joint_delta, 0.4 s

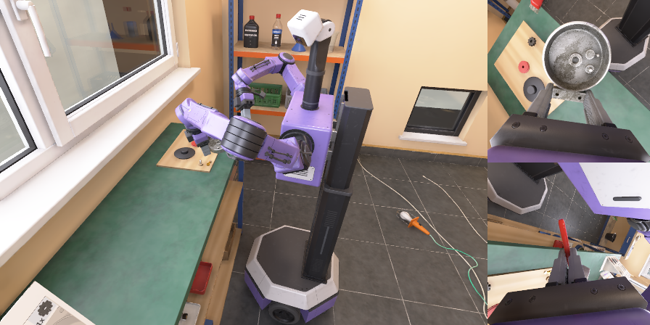R joints 126 55 73 129 -13 -69 37, 303 -29 988, -30 62 -72, -56 50 66, 8. L joints 155 51 35 119 -17 -69 95, 427 150 954, 0 -45 -89, -64 68 -35, 57. Torso joints 621. Base. Camera 19 1017 1528, 22 -79 -57, -96 -28 2

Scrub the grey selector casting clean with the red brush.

R400495475511539638476492 L467449503496413460411490 B500500500
